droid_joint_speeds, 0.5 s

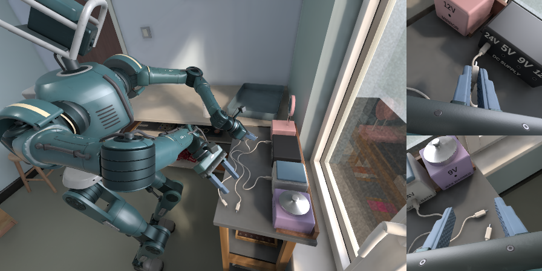R joints 96 18 -119 108 45 -88 -53, 509 -107 123, 67 -32 -67, -44 -90 0, 60. L joints 74 36 -100 94 -156 75 101, 597 211 74, 70 29 -66, 39 -92 1, 11. Torso joints 346. Base. Camera 537 -511 620, -19 78 -59, 98 16 -10

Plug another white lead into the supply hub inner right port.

[0.00, 0.00, 0.00, 0.00, 0.00, 0.00, 0.00, 0.46, 0.03, -0.05, -0.12, -0.13, -0.04, -0.62, -0.35, 1.00, 0.000, 0.000, 0.000, 0.000]
